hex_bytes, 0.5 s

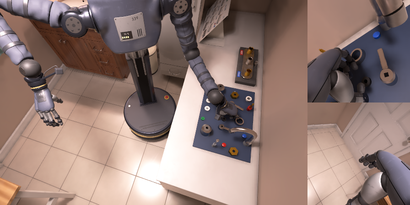R -495 688 351, 0 100 0, 21 0 -98, 96, tips 15 -12 123, 21 106 124, 4 106 125, -13 107 122, -28 104 102. L 345 969 416, 0 100 0, -98 0 17, 19, tips 17 -23 106, 17 -71 108, 6 -43 74, -10 -40 66, -21 -39 60. Base. Camera 1011, -7 87 48, 100 8 0

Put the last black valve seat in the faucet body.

8008008008008008000008008008008008008008008008008008008008008008007D282B8A980080081ECD4800800800800800800800800800800800800800800800800800800
